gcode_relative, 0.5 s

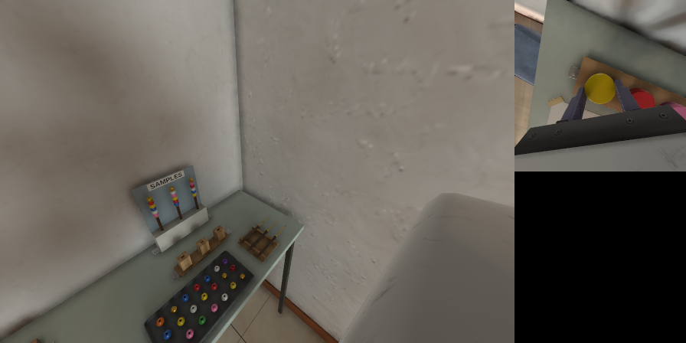R 570 592 43, 11 12 -99, 72 -69 0, 52. Base. Camera 241 -56 552, 67 -54 -51, -62 -78 0

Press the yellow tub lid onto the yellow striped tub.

G91 G1 X0.0 Y0.0 Z-8.0 A0.0 B0.0 C0.0 S42.0
